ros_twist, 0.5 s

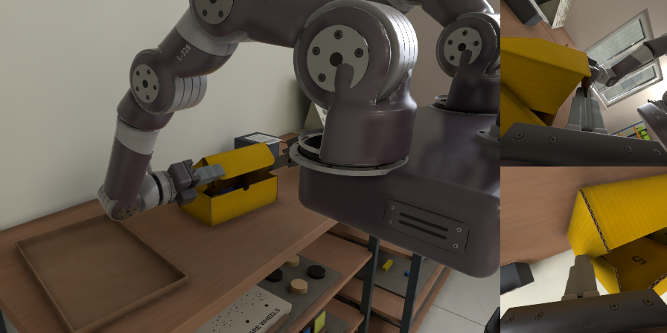R 506 -141 81, 80 39 -45, -32 92 22, 0. L 464 65 130, -4 -100 0, -69 3 72, 2. Base. Camera -161 549 428, 69 -64 -34, -68 -73 0

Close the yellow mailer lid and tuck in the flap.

right_twist: {linear: {x: 0.000, y: -0.001, z: 0.000}, angular: {x: 0.00, y: 0.00, z: 0.00}}
right_gripper: {position: 0.000}
left_twist: {linear: {x: -0.001, y: 0.076, z: 0.017}, angular: {x: 0.02, y: -0.17, z: 0.00}}
left_gripper: {position: 0.013}
cmd_vel: {linear: {x: 0.000, y: 0.000}, angular: {z: 0.000}}
